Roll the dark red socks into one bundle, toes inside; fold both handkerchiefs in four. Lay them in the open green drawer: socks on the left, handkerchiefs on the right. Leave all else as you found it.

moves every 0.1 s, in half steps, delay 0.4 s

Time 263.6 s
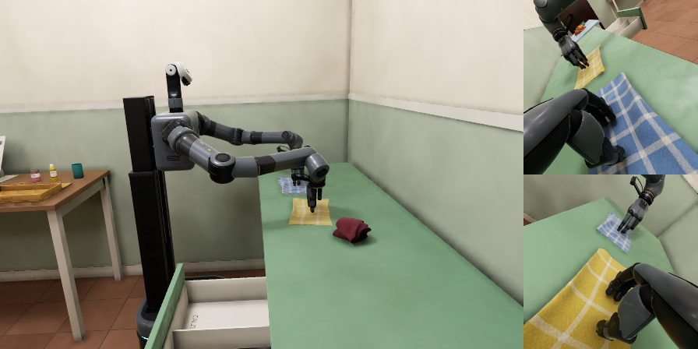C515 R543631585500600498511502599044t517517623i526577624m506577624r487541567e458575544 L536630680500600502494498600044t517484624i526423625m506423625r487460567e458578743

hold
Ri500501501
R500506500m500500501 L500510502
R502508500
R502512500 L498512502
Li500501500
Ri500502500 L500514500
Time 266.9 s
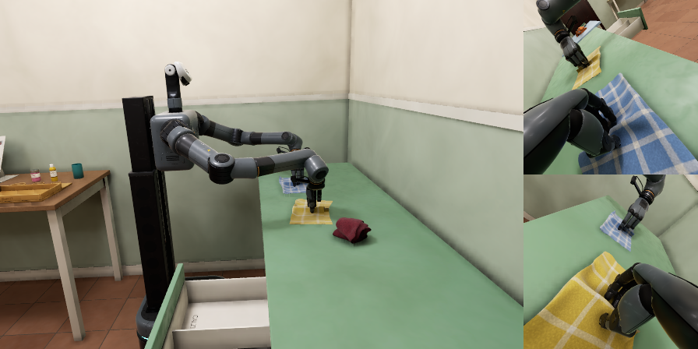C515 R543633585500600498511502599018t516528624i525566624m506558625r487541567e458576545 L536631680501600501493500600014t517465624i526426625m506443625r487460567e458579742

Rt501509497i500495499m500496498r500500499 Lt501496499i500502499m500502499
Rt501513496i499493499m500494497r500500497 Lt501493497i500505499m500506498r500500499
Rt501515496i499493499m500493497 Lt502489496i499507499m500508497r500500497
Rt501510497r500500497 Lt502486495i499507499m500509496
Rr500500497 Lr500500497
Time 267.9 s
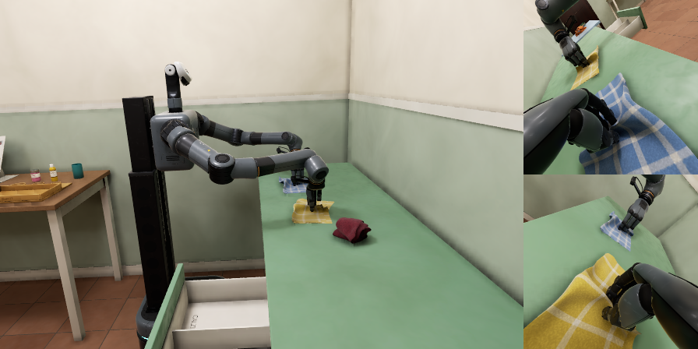C515 R543633585500600498511502599001t517539623i525561624m506552624r487541563e459576545 L536631680501600501493499600003t517459623i525434624m506446625r487460564e458579742

R500492498m500493497 L500492502r500499498
R500468498 L500470502
R500440500r500501499 L500442500r500499499
R498420500 L498422500m500509496r500499499
R498414500 L498414500r500499499
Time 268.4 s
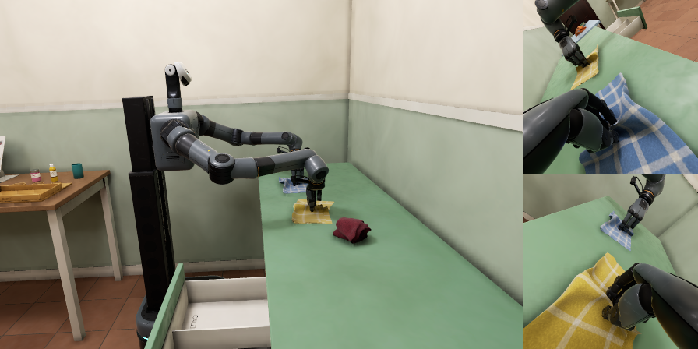C515 R543633585500600498511502599000t517539623i525560623m506552624r487541559e458576545 L536631680501600501493499600002t517459623i525434624m506446625r487460559e458579742

R498410500 L500412500r500499499
R498412500 L502412498
R494412497 L497412492
R473416494500504500500e484464475 L490420479502502500500e514462499
R451426486498508500500e460464457 L485432465506504500500
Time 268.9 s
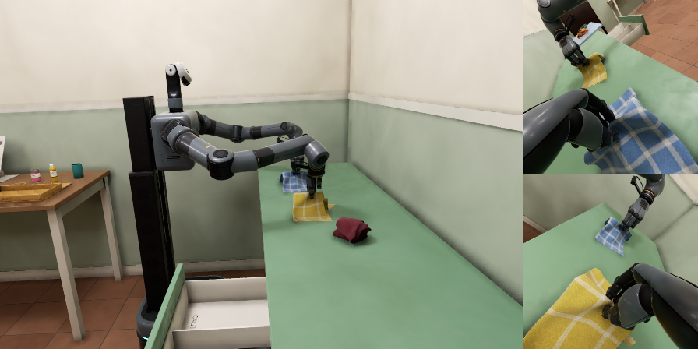C515 R543617585500600498511502599000t517540623i525560623m506552624r486542557e458570542 L536614680500600502493498600000t518456623i525435623m506446625r487458557e459573745

R428448476496512502500e435466445 L480450449508508501500
R411468471496516502500 L477468440510510501500
R405480472494516502500 L475480436512510501500
R406484474494516502500 L473486438512510501500
R418486477496514504500 L478488446510510501500
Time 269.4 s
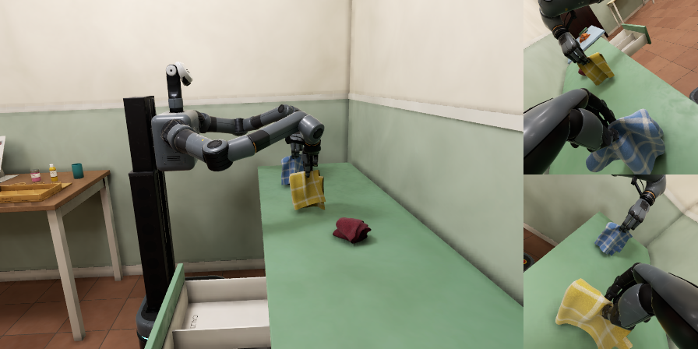C515 R538593583500600497514503599000t517540623i525560623m506552624r486543557e454561536 L534592676500600504495496600000t518456623i525435623m506446625r486457557e463564744

R432488481498512504500 L482490455508508499500
R449492486498508502500 L487494465506504500500
R465494493498506502500 L490496477504504500500
R484496497 L495498490
R496500498
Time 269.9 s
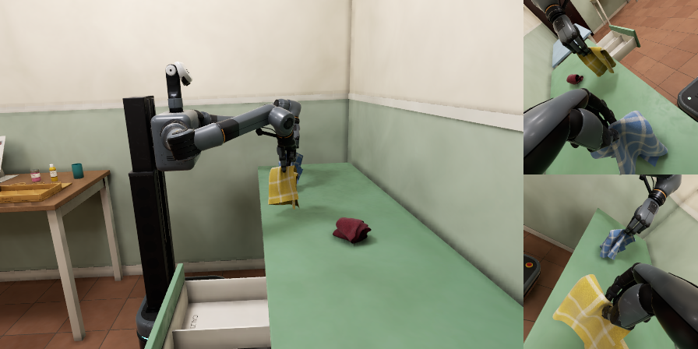C515 R514586575498600493529508595000t517540623i525560623m506552624r486543557e430547522 L528586660500599514505486599000t518456623i525435623m506446625r486457557e469559735

hold
hold
hold
hold
L500500500
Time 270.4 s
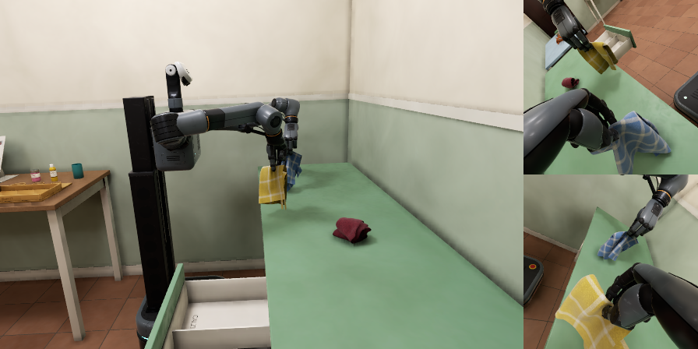C515 R506585573497600492534509594000t517540623i525560623m506552624r486543557e420535522 L526585655501598518508482598000t518456623i525435623m506446625r486457557e471558731

hold
hold
hold
hold
hold
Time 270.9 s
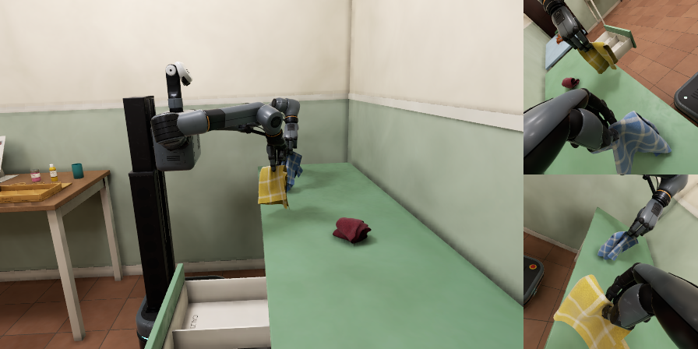C515 R506585573497600492533509594000t517540623i525560623m506552624r486543557e420535522 L526585655501598517508483598000t518456623i525435623m506446625r486457557e471558731

hold
hold
hold
hold
hold
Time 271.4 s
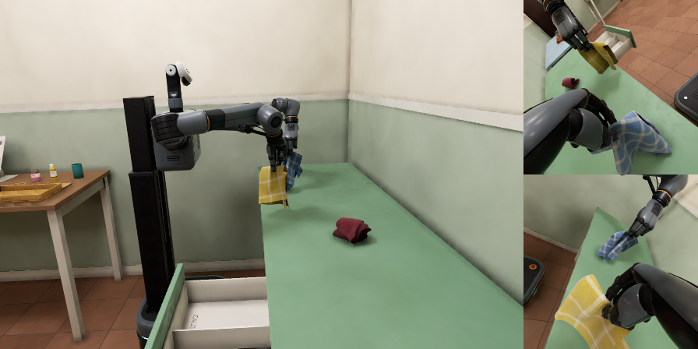C515 R506585573497600492534509594000t517540623i525560623m506552624r486543557e420535522 L526585655501598517508483598000t518456623i525435623m506446625r486457557e471558731

hold
hold
hold
hold
hold
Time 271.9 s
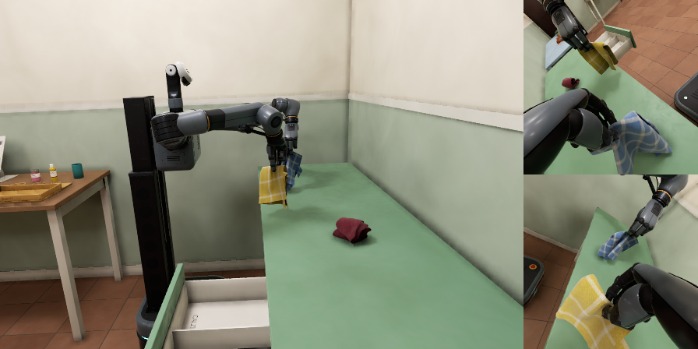C515 R506585573497600492534509594000t517540623i525560623m506552624r486543557e420535522 L526585655501598517508483598000t518456623i525435623m506446625r486457557e471558731

hold
hold
hold
hold
hold
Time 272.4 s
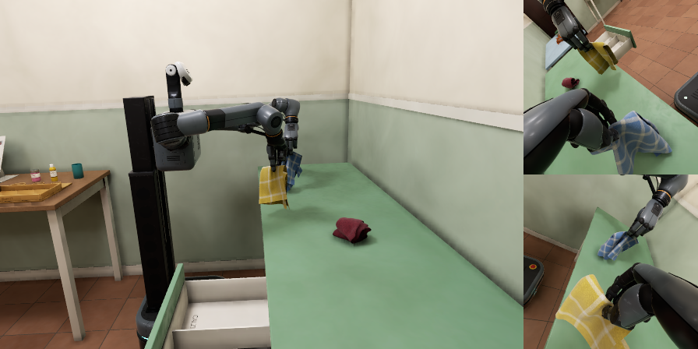C515 R506585573497600492534509594000t517540623i525560623m506552624r486543557e420535522 L526585655501598517508483598000t518456623i525435623m506446625r486457557e471558731

L500482504
R500500502 L500464506
R509498511498500500500 L501446510
R520498524494500502500 L501432514
R531498538492498503500 L501418516
R540498545490498503500 L502416520500498502500
R547498554488500503500 L498428522498490500500
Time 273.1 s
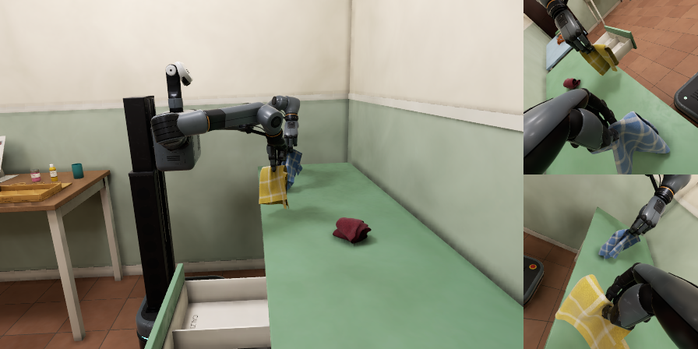C515 R506585573497600492534509594000t517540623i525560623m506552624r486543557e420535522 L526581655501598517508483598000t518456623i525435623m506446625r486457557e471556731

R547498560488500503500 L494444523494480498500
R543496557488498503500 L492458521492474499500e484484531
R536496547490498501500 L492470521490472499500
R527498534494498500500 L491476519490470497500
R520498522496500500500 L489480517490470497500
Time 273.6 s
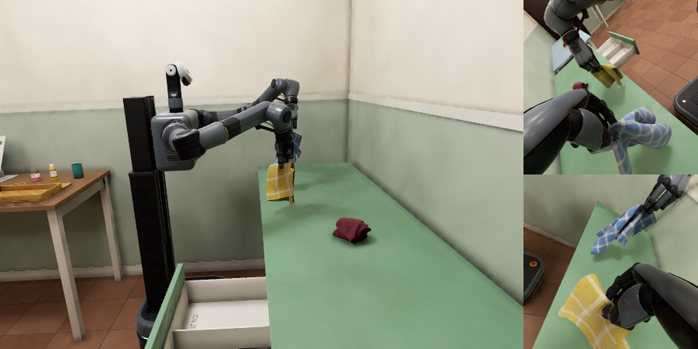C515 R515585583494598484532517593000t517540623i525560623m506552624r486543557e438551525 L526561660500599517505483598000t518456623i525435623m506446625r486457557e472547731

R509500511 L489480517490470499500
L490482519492472499500
L491486517492476499500
L493488513494480498500
L495490508496486498500
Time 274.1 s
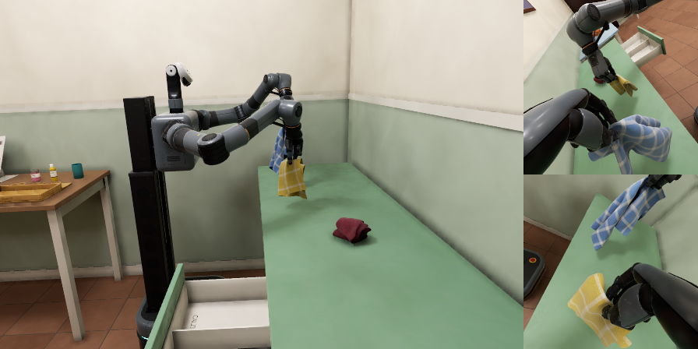C515 R524584595491597476530526592000t518540623i525560623m506552624r486543557e454555534 L523552665499600508478492597000t518456623i525435623m506446625r486457557e467546741

L497494506496490500500
hold
hold
hold
hold
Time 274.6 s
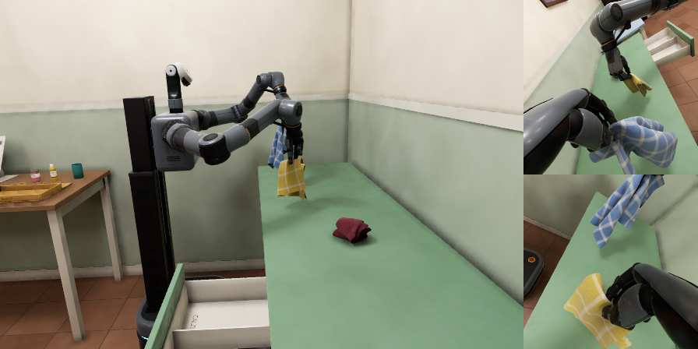C515 R524584595492597476531526592000t518540623i525560623m506552624r486543557e454555535 L521548669500600501457499590000t518456623i525435623m506446625r486457557e462546748

B500500495
L500498500 B500500487
B500500476
R500500496 B500500467
L500500494 B500500458
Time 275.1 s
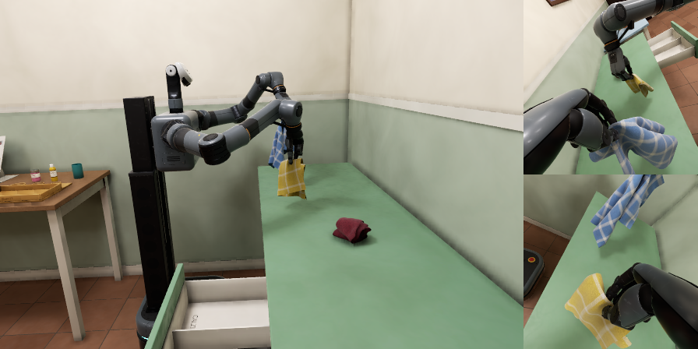C515 R524584595492597476531526592000t518540623i525560623m506552624r486543557e454555535 L521548669499600500455500590000t518456623i525435623m506446625r486457557e461546748

B500500450
B500500443
R498500498 B500500438
B500500433
B500500427
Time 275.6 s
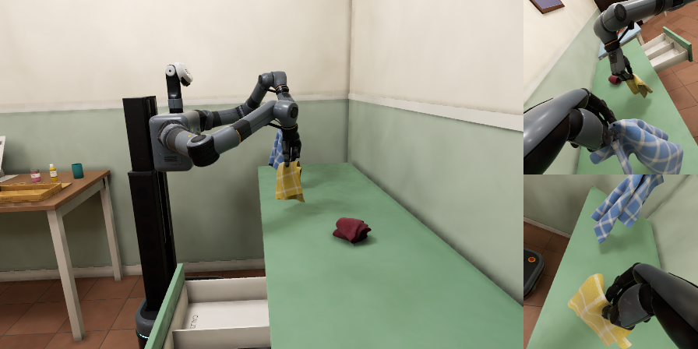C515 R519584582489597476539526588000t518540623i525560623m506552624r486543557e443555529 L523548656499600500464500593000t518456623i525435623m506446625r486457557e471546741

B500500423
L498498498 B500500421
B500500420
R498498500 B500500419
B500500419
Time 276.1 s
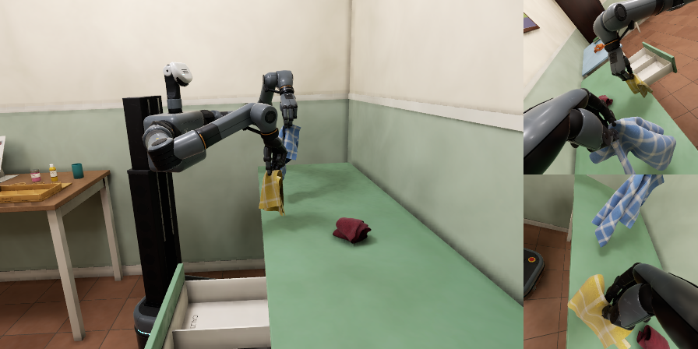C515 R499584552484597480560526576000t518540623i525560623m506552624r486543557e412555518 L521548622499600500488500599000t518456623i525435623m506446625r486457557e491546717

B500500422
B500500425
B500500430
L500500502 B500500435
B500500441
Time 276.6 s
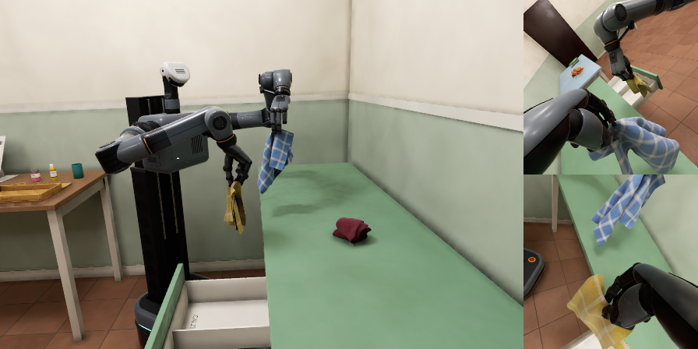C515 R465584522479597486580526555000t518540623i525560623m506552625r486543557e372555516 L507548582499600500518500598000t518456623i525435623m506446625r486457557e508546682

R502500502 B500500448
B500500456
L502500502 B500500465
R502498502 B500500473
B500500482
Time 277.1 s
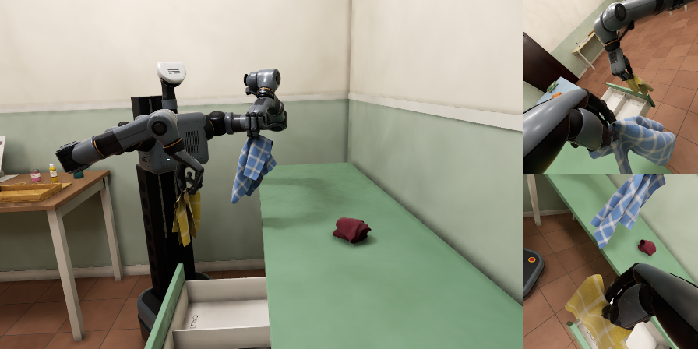C515 R430584505476597492591526532000t518540623i525560623m506552625r486543557e339555524 L487548552499600501543500590000t518456623i525435623m506446625r486457557e513546649

R504500502 L502498504 B500500491
B503500497
L502500502 B510500498
B520500495
R502502494t500509497 B530500492
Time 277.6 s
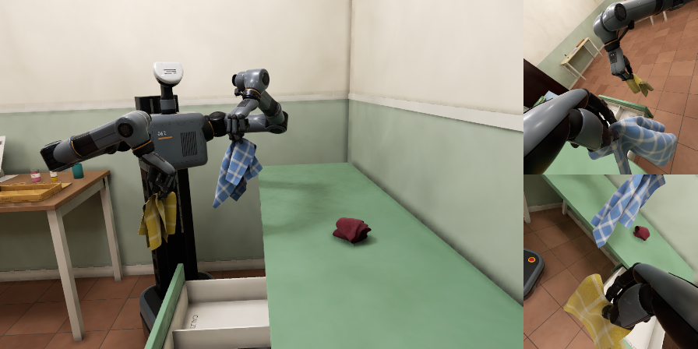C515 R412584501475597495595525520000t518540623i525560623m506552625r486543557e324555530 L474548540500600501554500584000t518456623i525435623m506446625r486457557e512546633

B538499489
B546499486
B552499485
B557499485
B561499482
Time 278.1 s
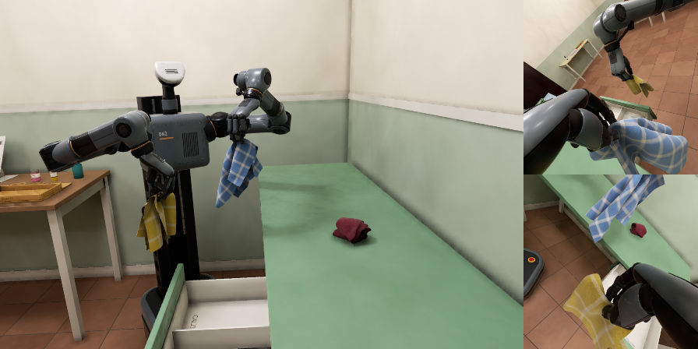C515 R414584494475597495595526519000t518540623i525560623m506552625r486542557e327555525 L476548533500600500556500583000t518456623i525435623m506446625r486457557e516546624

B564499481
B565499481
B564499481
B563499482
B559499483
